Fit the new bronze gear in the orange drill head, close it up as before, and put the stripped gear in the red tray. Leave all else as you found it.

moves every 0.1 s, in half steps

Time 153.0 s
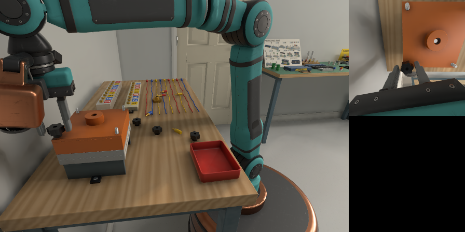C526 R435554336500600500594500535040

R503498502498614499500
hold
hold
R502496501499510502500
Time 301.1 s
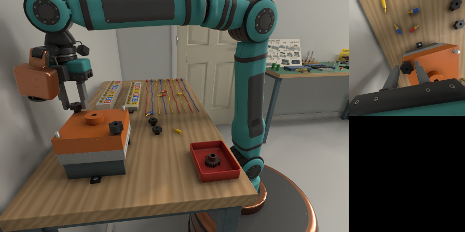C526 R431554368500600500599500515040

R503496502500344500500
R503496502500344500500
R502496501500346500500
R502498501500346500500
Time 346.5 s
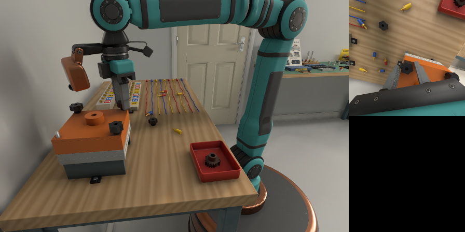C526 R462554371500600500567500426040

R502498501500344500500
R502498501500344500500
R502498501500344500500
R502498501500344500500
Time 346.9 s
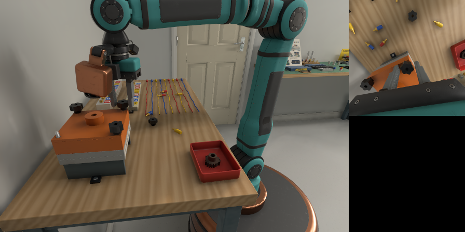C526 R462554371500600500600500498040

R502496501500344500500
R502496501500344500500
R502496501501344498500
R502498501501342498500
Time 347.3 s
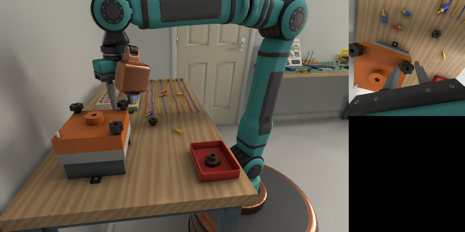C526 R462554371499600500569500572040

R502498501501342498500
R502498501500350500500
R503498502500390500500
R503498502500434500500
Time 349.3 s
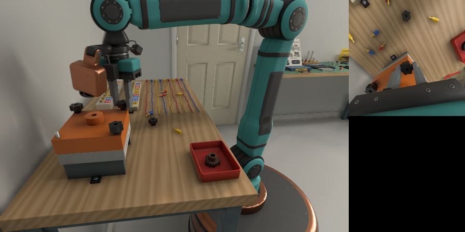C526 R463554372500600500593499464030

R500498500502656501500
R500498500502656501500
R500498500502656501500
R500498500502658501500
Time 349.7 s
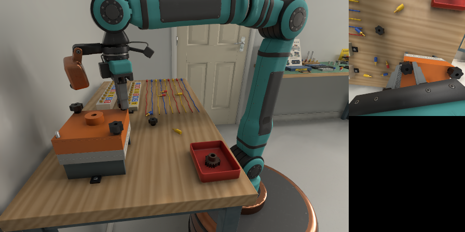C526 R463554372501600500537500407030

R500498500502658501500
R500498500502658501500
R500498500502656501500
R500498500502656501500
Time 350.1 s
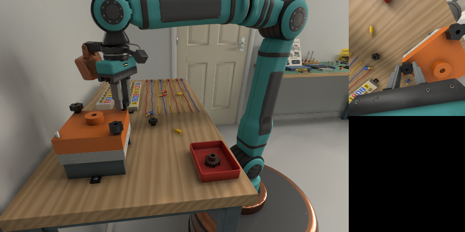C526 R463554371500600499457500410030

R500498500502656501500
R499498502502656501500
R499498502502656501500
R499498502503656499500
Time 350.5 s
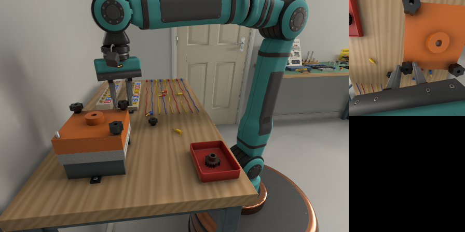C526 R463554371500600499405500470030

R501498503501656498500
R502498501501658498500
R502498501500658500500
R502498501500650500500
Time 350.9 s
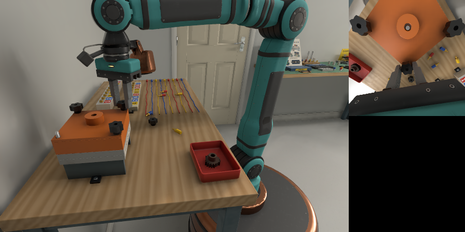C526 R463554371500600500409500541030

R502498501500610500500
R502498501500566500500
hold
hold
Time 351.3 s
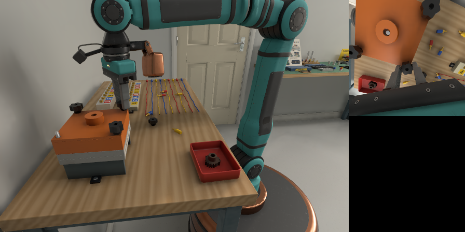C526 R463554371500600500438500578030

hold
hold
R502498501500454500510
R502498501500408500500
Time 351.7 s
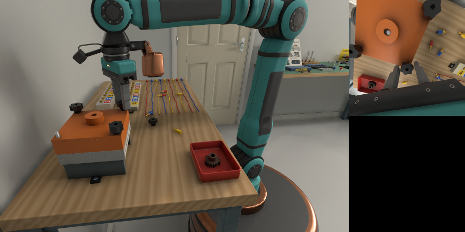C526 R462554371500600500432500573040

R502498501501368498500
R502498501500352500500
R502498501500346500500
R502498501500344500500
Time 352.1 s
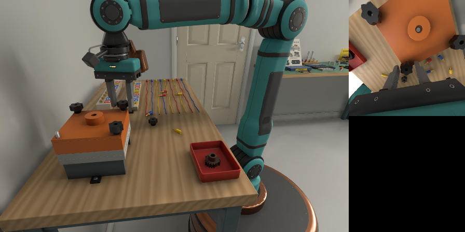C526 R462554371500600500400500506040

R503498502500344500500
R502498501500344500500
R502498501500344500500
R502496501500344500500
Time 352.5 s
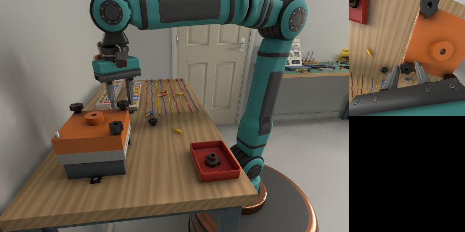C526 R462554371500600500428500431040

R502496501500344500500
R503496502499344502500
R503498502499342502500
R503498502500342500500
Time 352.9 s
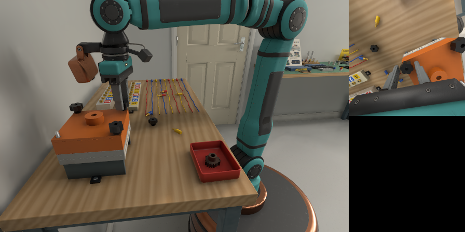C526 R462554372500600500501500400040

R502498501500344500500
R502498501500344500500
R502498501498344499500
R502498501498344499500
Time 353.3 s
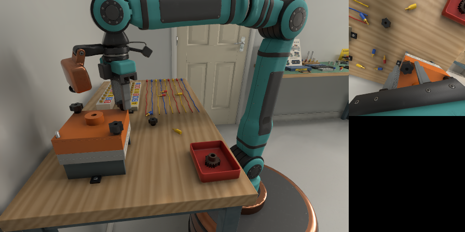C526 R462554372500600500574500433040

R502498501498344499500
R502498501500344500500
R502498501500344500500
R503496502500342500500
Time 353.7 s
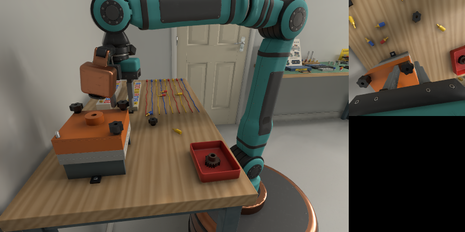C526 R462554371500600500600500509040

R502496501500342500500
R502496501500344500500
R502498501500344500500
R502498501501344498500
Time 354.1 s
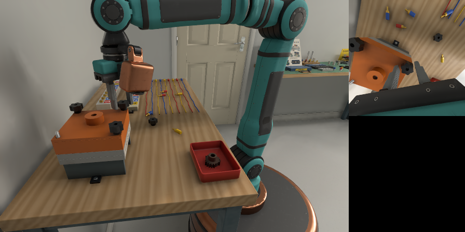C526 R462554371499600500561500579040

R503498502501344498500
R502498501501350498500
R502498501500390500500
R502498501500434500500
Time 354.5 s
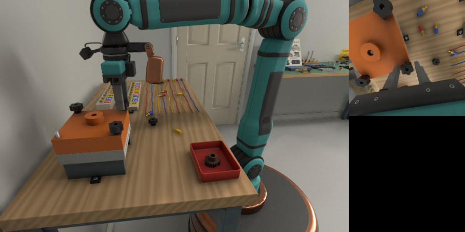C526 R462554372500600500493500600040

hold
hold
hold
hold
R503498499500546500460
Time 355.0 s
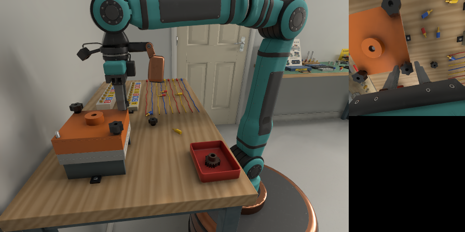C526 R462554372500600500486500599040

R503498499500592500500
R503498499500632500500
R503498499500648500500
R503498499500654500500
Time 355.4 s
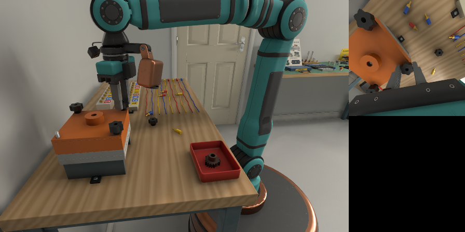C526 R462554372500600500539500592030

R503498499500656500500
R503498499500656500500
R503498499500656500500
R503498499500656500500
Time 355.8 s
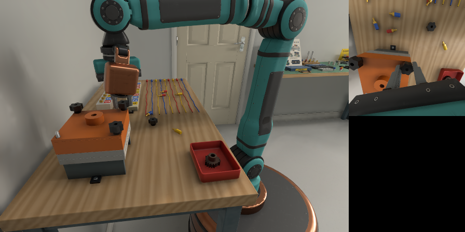C526 R463554372500600500594500534030

R503498499500656500500
R501498498502658501500
R501498498502658501500
R501498498502658501500
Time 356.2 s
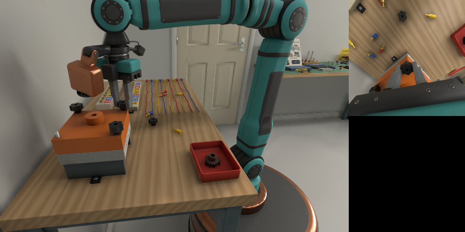C526 R463554372500600500589500454030

R501498498500656500500
R501498498500656500500
R500498500502656501500
R500498500502656501500
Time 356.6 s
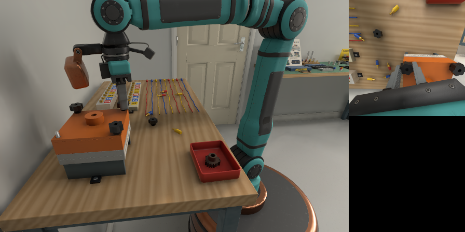C526 R463554372500600500527500404030

R500498500502656501500
R500498500502656501500
R500498500502658501500
R500498500502658501500
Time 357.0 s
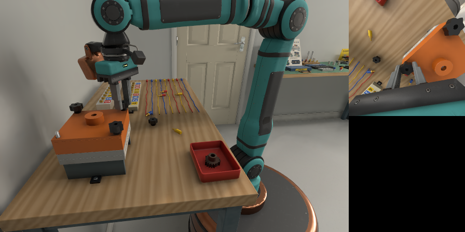C526 R463554371500600500448500414030

R500498500502658501500
R502498501502656501500
R501498503502656501500
R501498503500656500500
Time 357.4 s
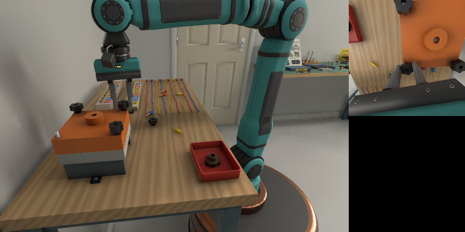C526 R463554371500600500402500480030

R502498501500656500500
R503498502500656500500
R503498502500650500500
R503498502500612500500
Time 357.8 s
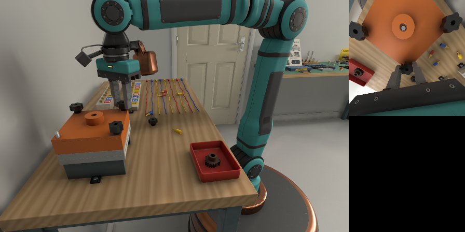C526 R463554371500600500418500558030

hold
hold
hold
hold
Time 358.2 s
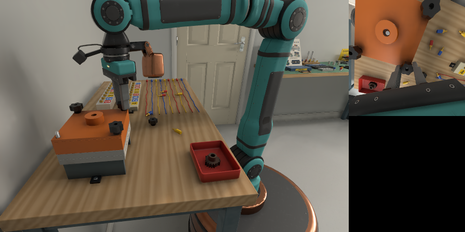C526 R462554371500600500438500579030

hold
R503498502500454500510
R503498502500408500500
R503498502500366500500
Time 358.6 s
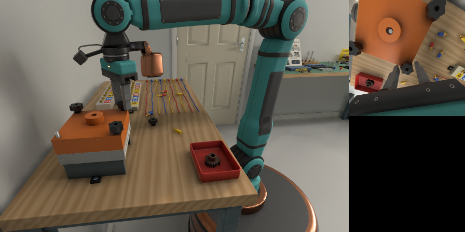C526 R463554371500600500432500573040

R502498501500348500500
R502498501500342500500
R502496501500340500500
R502496501500340500500
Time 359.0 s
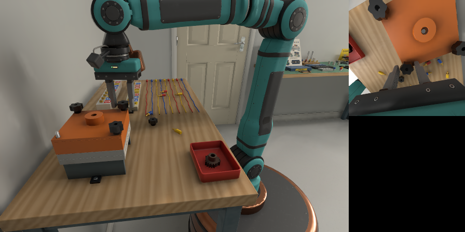C526 R463554371500600500400500494040

R502496501500340500500
R502498501500342500500
R503498499500342500500
R504498500499342502500
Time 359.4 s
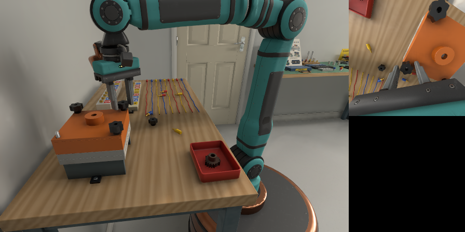C526 R463554371501600500438501422040

R503498502499340502500
R503498502499340502500
R502496501500348500500
R502496501500388500500
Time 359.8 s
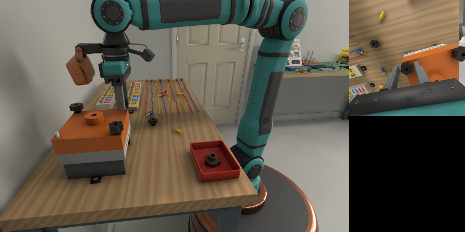C526 R463554371500600500516500401040

R502496501500432500500
hold
hold
hold
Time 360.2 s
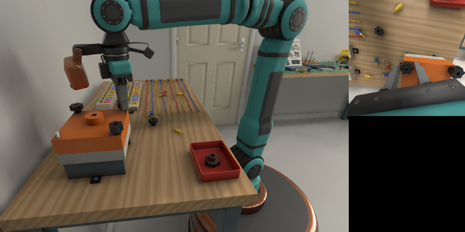C526 R463554371500600500544500410040

hold
R502498501500500500460
hold
hold
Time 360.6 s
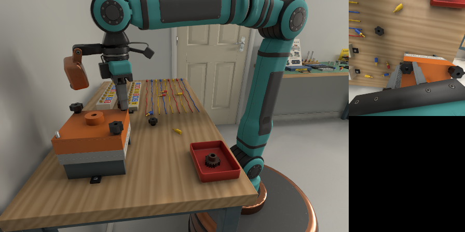C526 R463554372500600500544500410030

hold
R502498501500508500500
R502498501500540500500
R502498501500578500500
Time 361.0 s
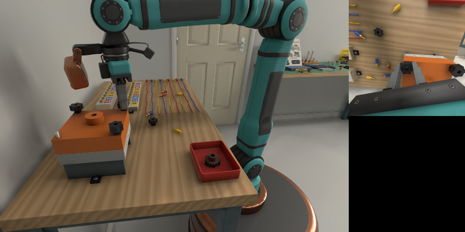C526 R463554372500600500536500407029

R502498501500610500500
R503498499499626502500
R503498499499632502500
R503498499499634502500
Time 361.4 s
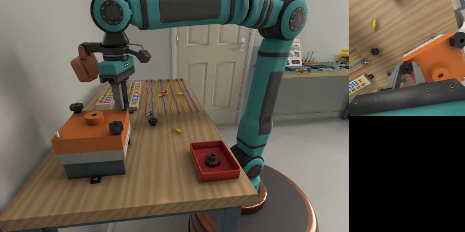C526 R463554372500600500473500404029

R502498501500636500500
R502498501500636500500
R502498501500636500500
R502498501500634500500
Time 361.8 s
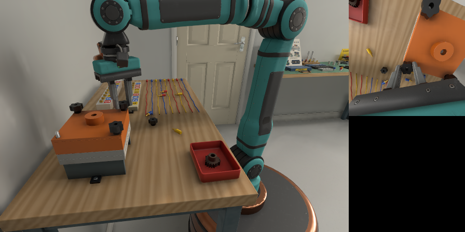C526 R463554372500600500416500445029

R502498501502634501500
R503498499502634501500
R503498499502636501500
R503498499502632501500
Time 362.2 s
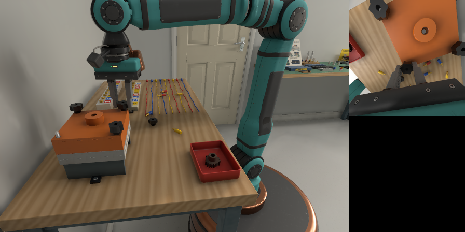C526 R463554372500600500401500512029

R502498501500616500500
R502498501500596500500
R502498501500580500500
R502498501500570500500
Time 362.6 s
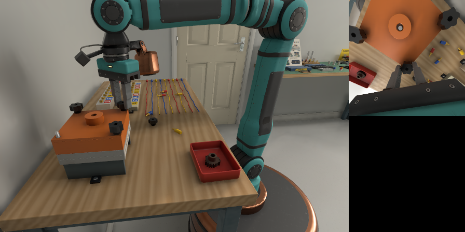C526 R463554372500600500419500559029

R502498501500552500500
hold
hold
hold
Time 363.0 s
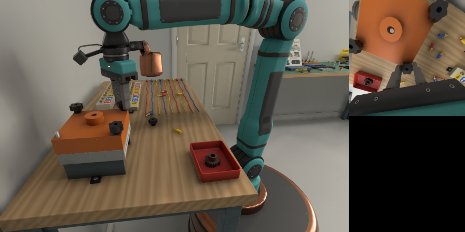C526 R463554371500600500429500571030

hold
hold
R502498501500506500500
R502498501500506500516
hold
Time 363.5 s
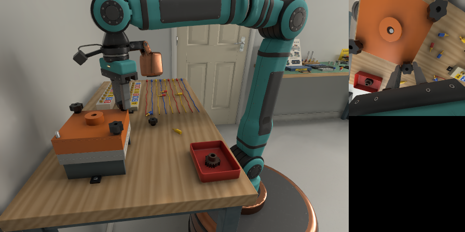C526 R463554371500600500430500572031

hold
hold
R504494500
R504478500
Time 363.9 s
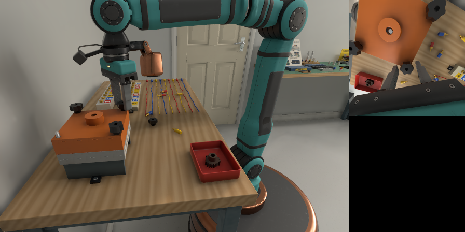C526 R463554371500600500432500573046

R505458503500494500500
R510438515500472500500
R517426531500442500500
R528416551500412500500
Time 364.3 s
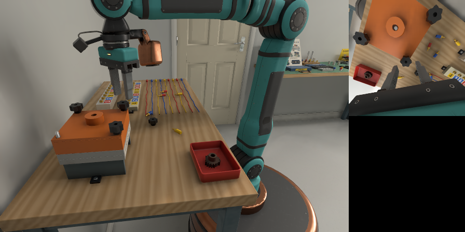C526 R464546374500600500421500561046

R537408566500392500500
R544402579500382500500
R547402586500376500500
R546414583500374500500
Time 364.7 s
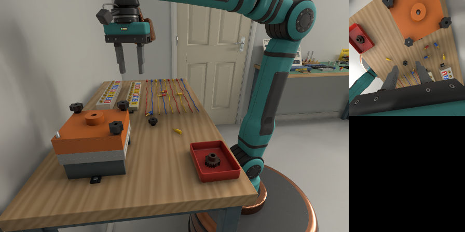C526 R470531385500600500400500504046

R543430577500376500500
R536454565500382500500
R531474553500388500500
R524494542502392501500
